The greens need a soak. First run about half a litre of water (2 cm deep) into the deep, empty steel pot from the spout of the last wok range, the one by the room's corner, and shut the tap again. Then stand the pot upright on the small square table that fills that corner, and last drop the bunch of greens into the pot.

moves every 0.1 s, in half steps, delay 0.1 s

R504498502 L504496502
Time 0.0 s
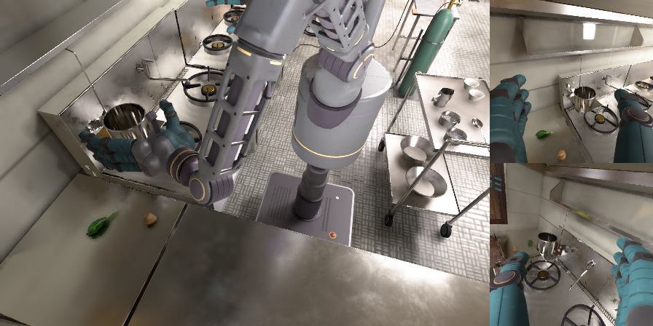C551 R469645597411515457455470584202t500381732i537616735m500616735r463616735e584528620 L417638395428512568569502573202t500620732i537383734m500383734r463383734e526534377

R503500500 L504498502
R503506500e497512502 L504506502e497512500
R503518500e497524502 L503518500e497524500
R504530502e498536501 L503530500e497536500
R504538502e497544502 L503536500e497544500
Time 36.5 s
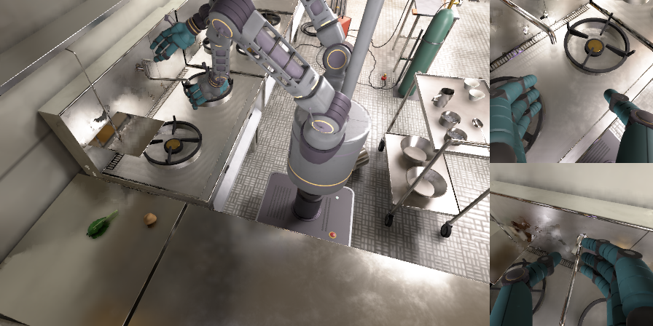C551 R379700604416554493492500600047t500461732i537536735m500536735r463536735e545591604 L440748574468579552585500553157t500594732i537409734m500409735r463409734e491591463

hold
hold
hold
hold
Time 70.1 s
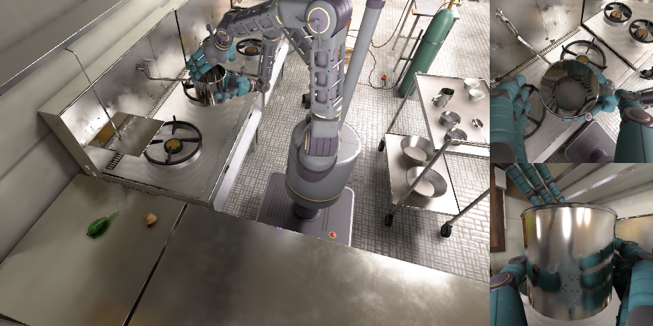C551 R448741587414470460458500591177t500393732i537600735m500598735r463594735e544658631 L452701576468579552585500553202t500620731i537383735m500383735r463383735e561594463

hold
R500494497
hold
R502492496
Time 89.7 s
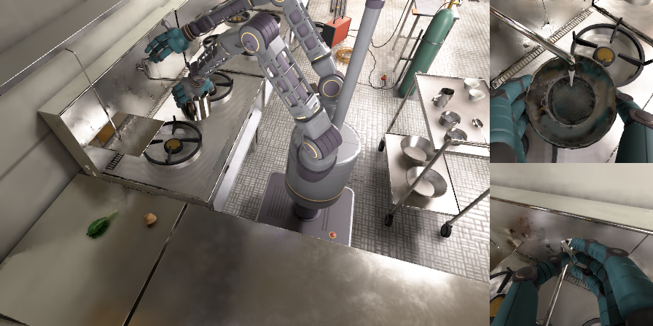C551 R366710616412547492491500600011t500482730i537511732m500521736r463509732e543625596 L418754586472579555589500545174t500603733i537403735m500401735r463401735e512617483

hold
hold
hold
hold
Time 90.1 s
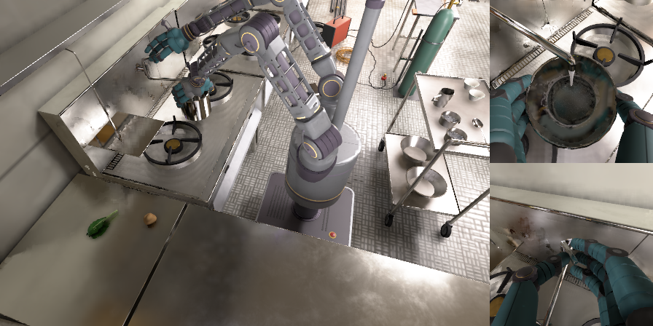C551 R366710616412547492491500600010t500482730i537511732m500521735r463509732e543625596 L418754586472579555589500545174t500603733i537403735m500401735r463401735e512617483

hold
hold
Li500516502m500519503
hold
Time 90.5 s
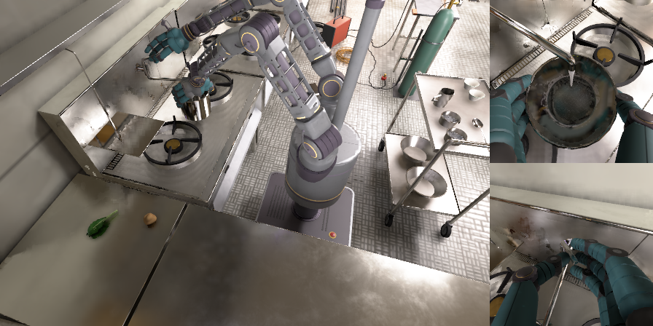C551 R366710616412547492491500600010t500482730i537511732m500521735r463509732e543625596 L418754586472579555589500545174t500603733i537403735m500401735r463401735e512617483

hold
hold
hold
hold
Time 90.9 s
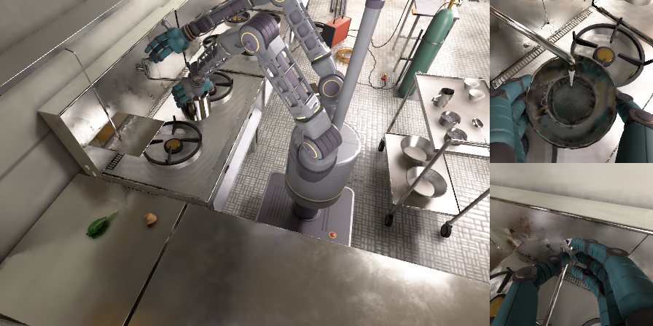C551 R366710616412547492491500600010t500482730i537511732m500521735r463509732e543625596 L418754586472579555589500545174t500603733i537403735m500401735r463401735e512617483

hold
hold
hold
hold
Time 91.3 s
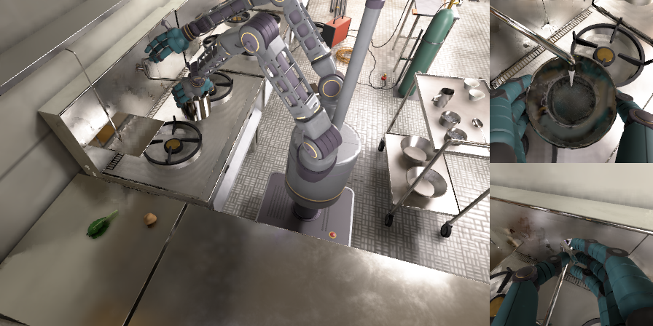C551 R366710616412547492491500600010t500482730i537511732m500521735r463509732e543625596 L418754586472579555589500545174t500603733i537403735m500401735r463401735e512617483

hold
hold
R504494492
R506494485
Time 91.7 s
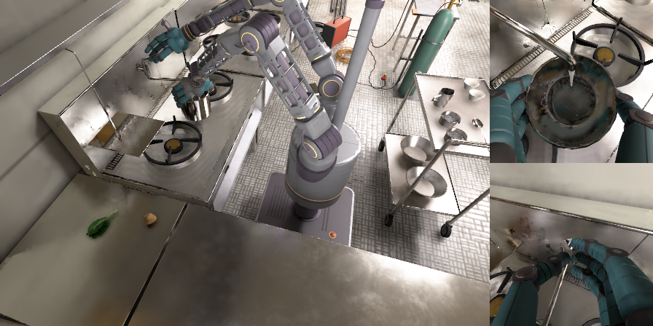C551 R366710616412547492491500600010t500482730i537511732m500521735r463509732e543625596 L418754586472579555589500545174t500603733i537403735m500401735r463401735e512617483

R509494476
R509496468
R507496462
R505494459
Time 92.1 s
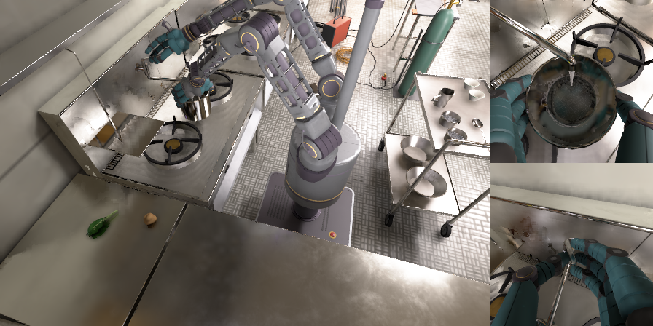C551 R367710614412547493492500600009t500482731i537511732m500519734r463509732e545624597 L417754586472579555589500545174t500603733i537403735m500401735r463401735e512617483

R500496460
R496496461
R495496464t500508497m500489497
R493496468m500490497
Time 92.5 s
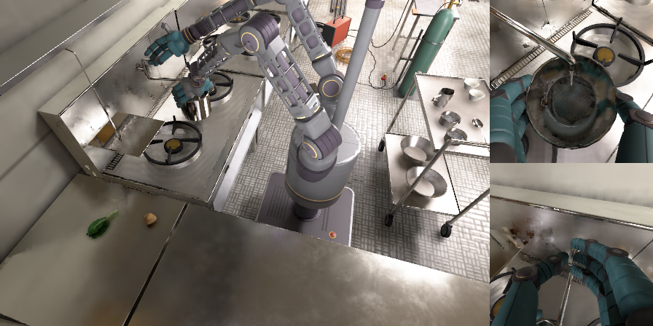C551 R367710607412547494493500600010t500479732i537511732m500518733r463509732e545623596 L418754586472579555589500545174t500603733i537403735m500401735r463401735e512617483

R495496474
Rm500490498
Rt500508497
L502490496
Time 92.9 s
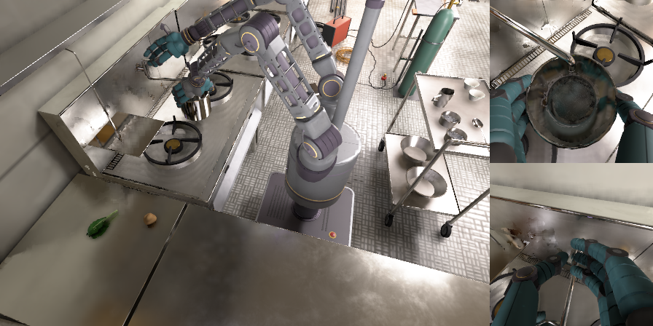C551 R367710606412547494494500600011t500479732i537511732m500519733r463509732e545622596 L418754586472579555589500545174t500603733i537403735m500401735r463401735e512617483

Ri500501501r500501501
Rt500507497
R500494480t500503499m500494499
R507490480t500499500i500499499m500499500r500499499e496498491
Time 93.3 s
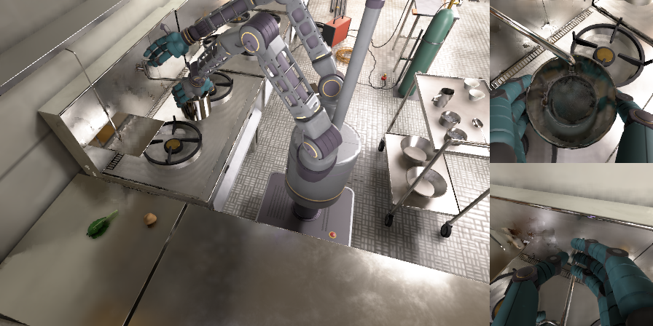C551 R367709606412547494493500600012t500480732i537511733m500519733r463510733e545622596 L418754586472579555589500545174t500603733i537403735m500401735r463401735e512617483

R516486478i500500499m500501500r500500499 L511490492
R523482478t500498500i500501499m500500499r500501499 L528490487
R538474481t500497500i500503500m500498498r500503500 L550488480
R558466484t500496500i500504500m500497498r500504500 L568488477
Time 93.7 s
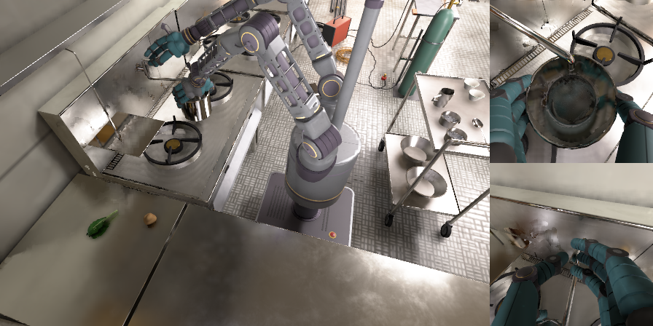C551 R369708604412547494493500600020t500479732i537511732m500526736r463510732e548621595 L419754585472579555589500545174t500603733i537403735m500401735r463401735e512616481

R570462497t500492500i500511502m500504499r500513502 L577488470
R577466520t500488500i500517502m500512500r500519502 L579488469
R573472541t500484500i500521502m500518501r500523502 L570482460
R567474553t500482499i500521501m500519500r500522501 L557470450
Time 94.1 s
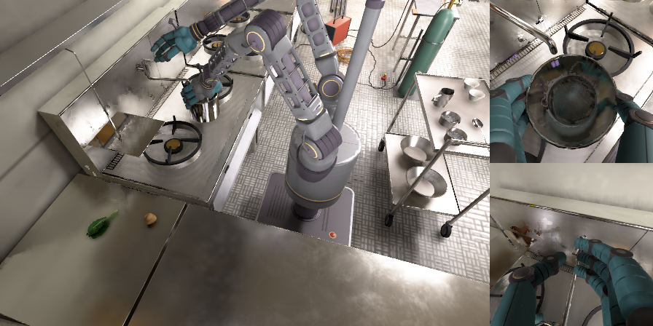C551 R381701605412546494493500600030t500471732i537522733m500529734r463522733e560614596 L433753580470578555589501546174t500603733i537403735m500401735r463401735e517610473

R561478559t500483499i500519500m500517500r500519500 L534452432
R561476559i500512500m500509500r500512500 L513434420
R555478554i500507500m500503500 L494430408499498496500
R544482542m500498500 L483434400499494496500
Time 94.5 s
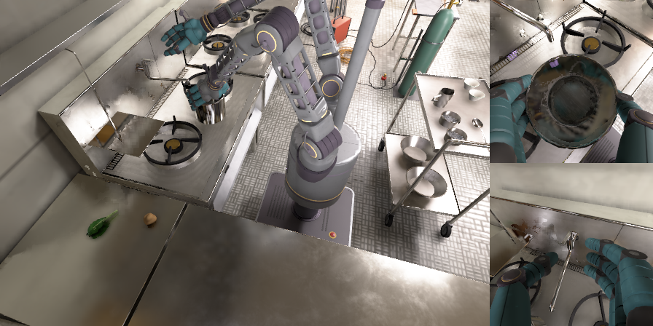C551 R394696616412546493492500600069t500452732i537545734m500549734r463546734e570610596 L441746569470578555589501546174t500603733i537403735m500401735r463401735e526604461

R526488525m500498500 L477450395499488498500
R513494510 L470466390497480500500
L471480387497474500500
L470488385499470498500
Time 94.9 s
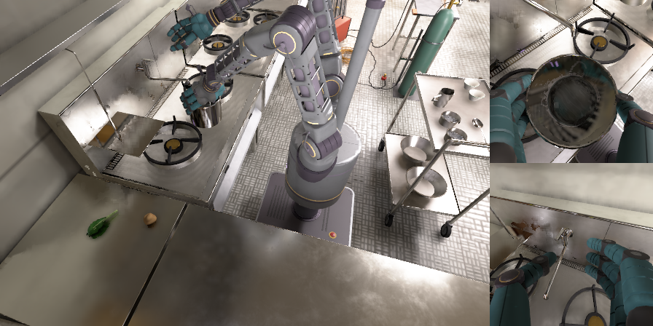C551 R400694623412547492491500600070t500450732i537548734m500548734r463547734e574609596 L436736546466578552584500555174t500603733i537403735m500401735r463401735e537598447

L468492387499468498500
L467494385497468500500
L466494388497468500500
L466494388498468501500
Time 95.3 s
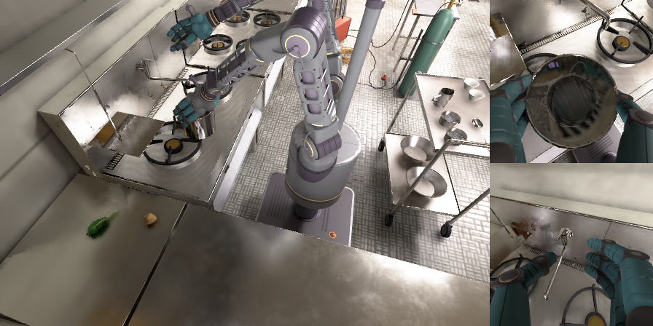C551 R400694623412547492492500600070t500450732i537548734m500548734r463547734e574609596 L431736526458578545572499569174t500603733i537403735m500401735r463401735e542597441

L466492388498466501500
L466494388497466500500
L465492389497464500500
R503496500 L464494387496464501500
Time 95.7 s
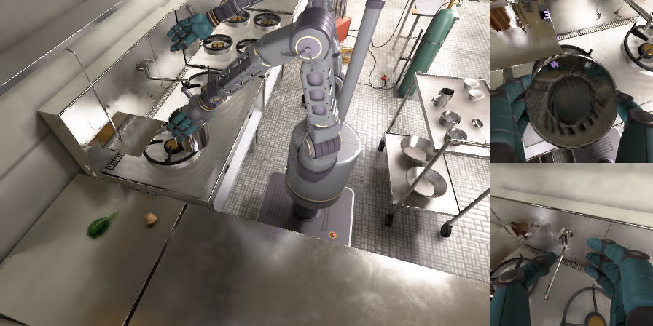C551 R400694623412547492492500600070t500450732i537548734m500548734r463547734e574609596 L424736504449578535555498583174t500603733i537403735m500401735r463401735e547596438

L464492387496462501500
L464492387496462501500
L463490390496464501500
L462492389496464501500
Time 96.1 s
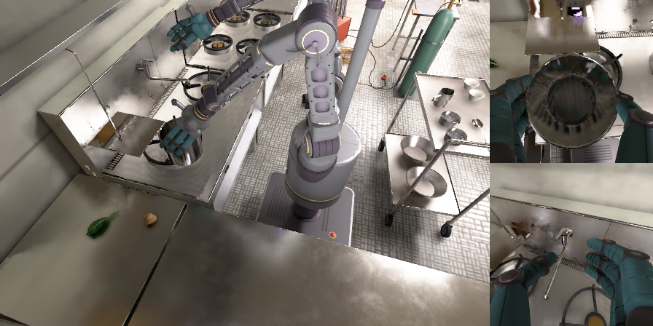C551 R400694623412547493492500600070t500450732i537548734m500548734r463547734e574609596 L416736479442579520530498595174t500603733i537403735m500401735r463401735e550595445

L462492389497468502500
L459492388497472502500
L459492388497476502500
L458492389498478501500
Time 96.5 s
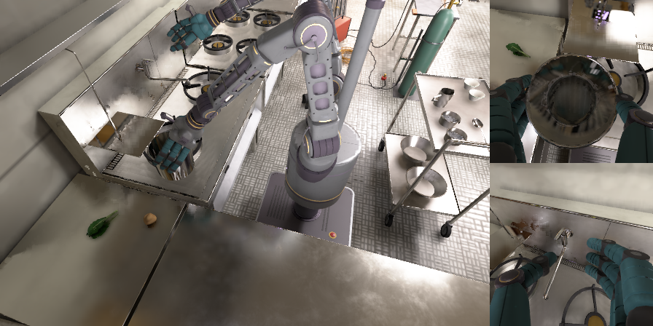C551 R400694623412547493492500600070t500450732i537548734m500548734r463547734e574609596 L409737460439579509513499599174t500603733i537403735m500401735r463401735e547595448

L460494393498482501500
L459494391498486501500
L457494392497488502500
L457494392497490502500e452518476
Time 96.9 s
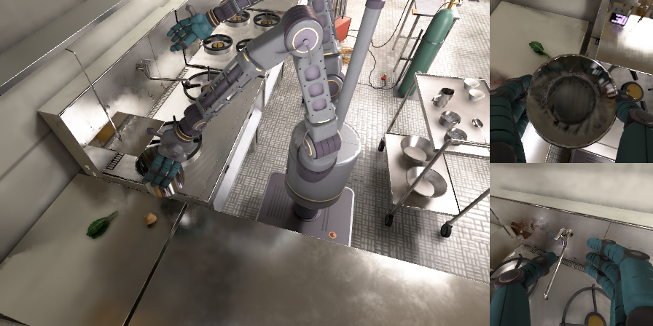C551 R400694623412547493492500600070t500450732i537548734m500548734r463547734e574609596 L400737438439579501501499600174t500603733i537403735m500401735r463401735e539598446

L457494395500492503500e453520470
L457494395500492503500e454522465
L456494398500492503500
L456494398498492504500
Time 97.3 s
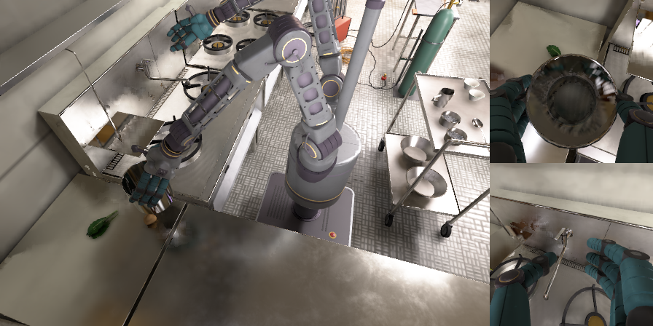C551 R400694623412547493492500600070t500450732i537548734m500548734r463547734e574609596 L390739416440580498495499600174t500603733i537403735m500401735r463401735e530602439

L457494395498492504500t500474504r500521503
L457494392498492504500
L456492393500492503500
L455492396500492503500
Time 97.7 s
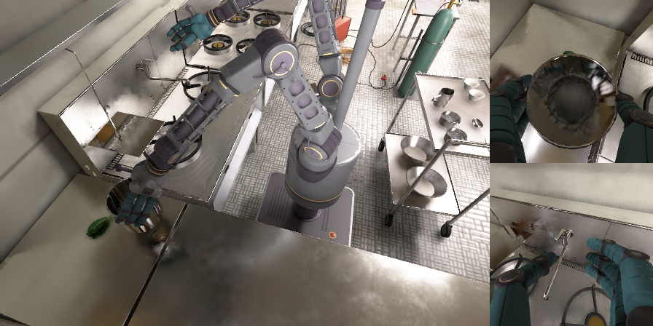C551 R400694623412547493492500600070t500450732i537548734m500548734r463547734e574609596 L380740392440580494490499599174t500604732i537403735m500401735r463402735e517609431

L455492396498492504500
L457494395498492504500
L456492393498492504500
L456492393498492504500e442550476
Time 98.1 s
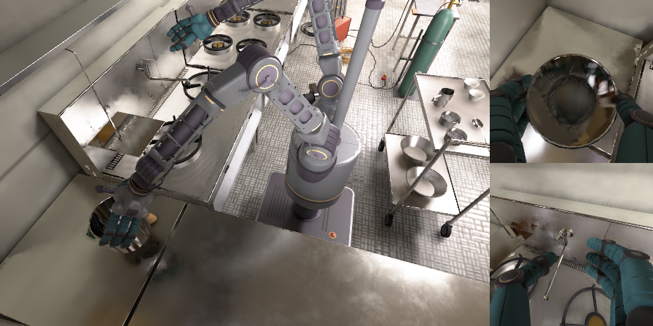C551 R400694622412547493492500600070t500450732i537548734m500548734r463547734e574609596 L371741374441580492486499599174t500604732i537403735m500401735r463402735e508615427

L457492395496492505500e442554476
L455492396496492505500e444560472
L455494396496492505500e445566466
L455500396498492507500e444572462
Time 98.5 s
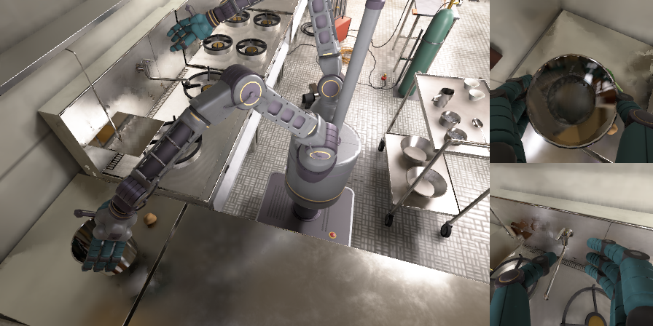C551 R400694622412547493492500600070t500450732i537548734m500548734r463547734e574609596 L362742352441580490481499598174t500604732i537403735m500401735r463402735e496627422

R504496502 L461516404498492507500e447572459
L468540424496494505500e456570461
L481556452496494505500e467558469
L492556479
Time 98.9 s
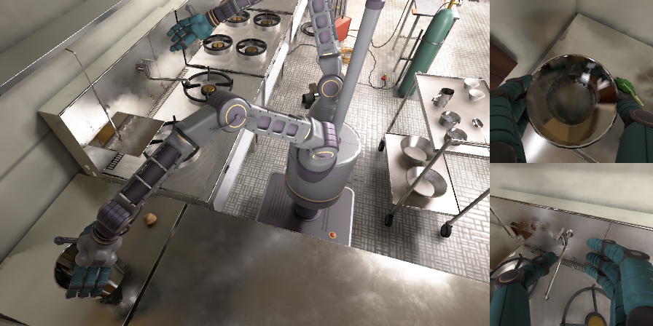C551 R400694622412547493492500600070t500450732i537548734m500548734r463547734e574609596 L354748333442580488478499597174t500604732i537403735m500401735r463402735e485642413

L500542497
L504528505
L505520504
L506516501
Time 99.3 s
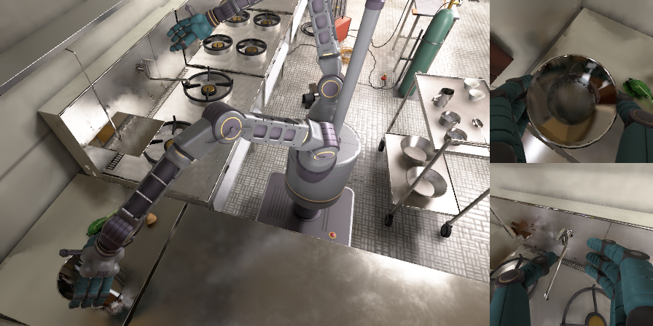C551 R400694622412547493492500600070t500450732i537548734m500548734r463547734e574609596 L352760330441579486476499597174t500604732i537403735m500401735r463402735e482648410

L505512504
hold
Li500514501
hold
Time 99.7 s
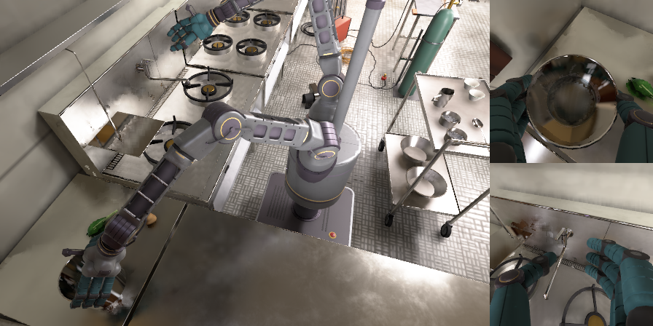C551 R400694623412547493492500600070t500450732i537548734m500548734r463547734e574609596 L351762330440579484476502597174t500604732i537403735m500402735r463402735e482649410

hold
L509508498
hold
R504496502
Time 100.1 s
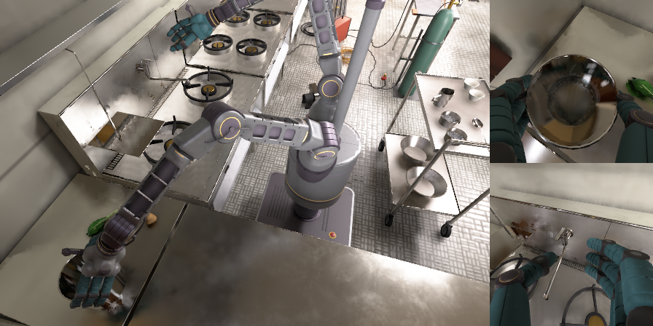C551 R400694623412547493492500600070t500450732i537548734m500548734r463547734e574609596 L351762330441579484476502597174t500604732i537404735m500402735r463402735e481649411

R504494505
hold
hold
hold
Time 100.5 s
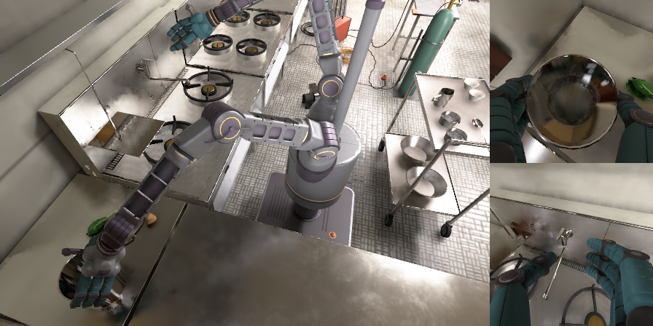C551 R400694623412547493492500600070t500450732i537548734m500548734r463547734e574609596 L351762330441579484476502597174t500604732i537404735m500402735r463402735e481649411

Lt500480503i500508501m500517503r500517503
Lt500486503i500500501m500511503r500502502
L509508498t500494504i500473496m500499503r500479497
Lt500511501i500444481m500487501r500457489
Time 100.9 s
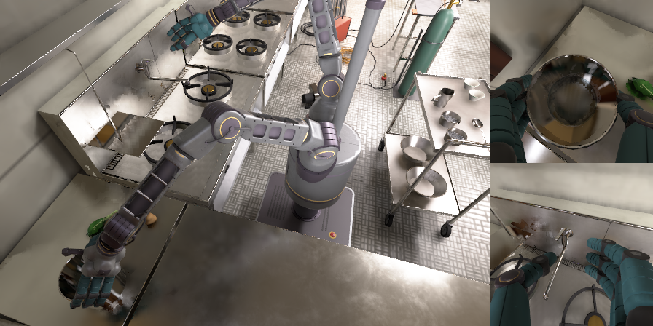C551 R400694623412547493492500600070t500450732i537548734m500548734r463547734e574609596 L351762330441579484476502597175t500605732i537403735m500402735r463402735e481649411

Lt500517499i500447478m500491500r500450480
Lt500511499i500469483m500491499r500463481
Lt500503500i500483487m500492498r500479486
Lt500500501i500489491r500485489
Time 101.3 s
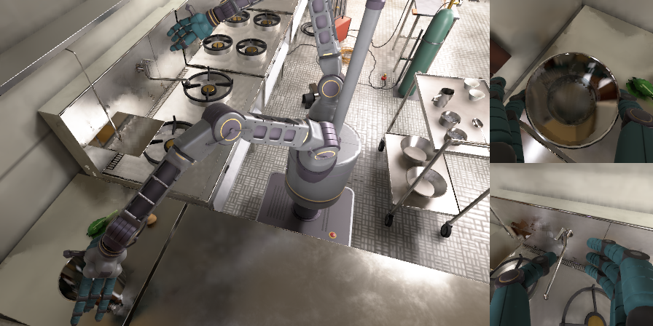C551 R400694623412547493492500600070t500450732i537548734m500548734r463547734e574609596 L352764330440579485476500597201t500620732i537347715m500390736r463351718e482649409

hold
L504492502
L511476504t500499500r500498498
L519458506
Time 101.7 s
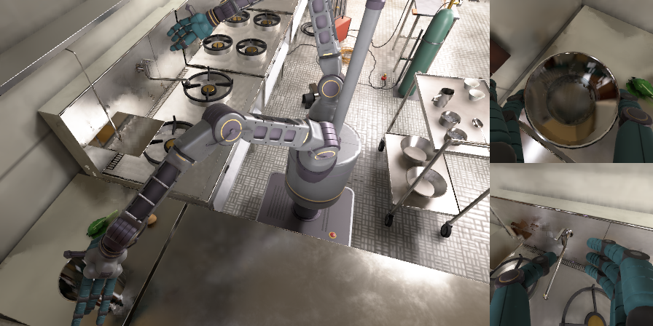C551 R400694623412547493492500600070t500450732i537548734m500548734r463547734e574609596 L352764330440579485476500597202t500620732i537336707m500384735r463337708e482649409

L526438508
R505496504 L532430509
L534416512
L533410521
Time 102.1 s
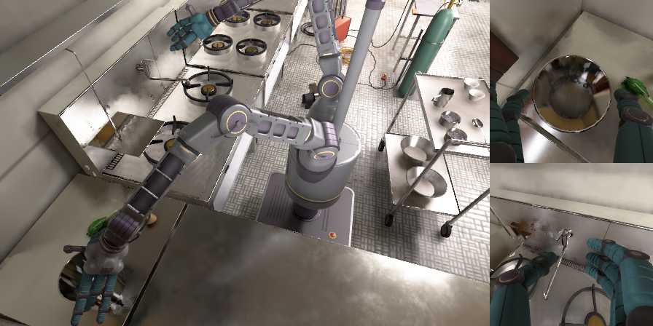C551 R400694623412547493492500600070t500450732i537548734m500548734r463547734e574609596 L356754331439578485476500597202t500619732i537336707m500383735r463336707e487641411

L519420546499492498500
L499444576498484497500e493470595
L474474602498478497500
L463492605496474495500
